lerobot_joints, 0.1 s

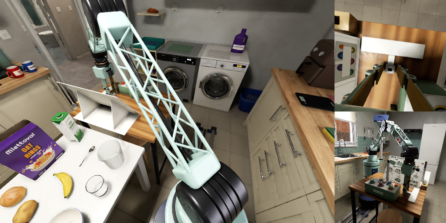R joints 9 55 69 0 56 -33, 992 -143 27, 0 0 -100, 42 -91 0, 51. Torso joints 85. Base. Camera 39 152 659, 52 -51 -69, -70 -71 0
{"j1.pos": 8.5, "j2.pos": 54.9, "j3.pos": 69.0, "j4.pos": 0.2, "j5.pos": 56.2, "j6.pos": -33.2, "grip.pos": 29, "t1.pos": 85.0, "forward.pos": 0.0, "left.pos": 0.0, "turn_left.pos": 0.0}

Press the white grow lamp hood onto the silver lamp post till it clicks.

{"j1.pos": 8.5, "j2.pos": 54.9, "j3.pos": 68.9, "j4.pos": 0.2, "j5.pos": 56.2, "j6.pos": -33.7, "grip.pos": 13, "t1.pos": 84.9, "forward.pos": 0.0, "left.pos": 0.0, "turn_left.pos": 0.0}
